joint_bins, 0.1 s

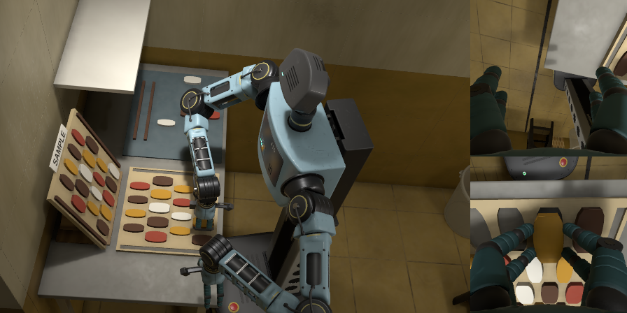R joints 50 20 -96 107 49 -85 14, 288 1 47, 0 0 -100, 22 98 -1, 33, tips 18 -25 131, 19 24 131, -19 25 131, -19 -25 131. L joints 35 80 -55 136 -110 83 -35, 322 272 171, 0 0 -100, 0 -100 0, 112, tips 19 66 131, 19 -66 131, -19 -66 131, -19 66 131. Torso joints 800. Base. Camera 524 830 1628, -20 -55 -81, -97 20 11

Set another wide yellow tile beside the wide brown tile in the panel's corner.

128 128 128 128 128 128 128 41 128 128 128 128 128 128 128 128 128 128 128 128 128 128 128 128 128 128 128 255 128 128 128 128 128 128 128 128 128 128 128 128 128 128 128 128
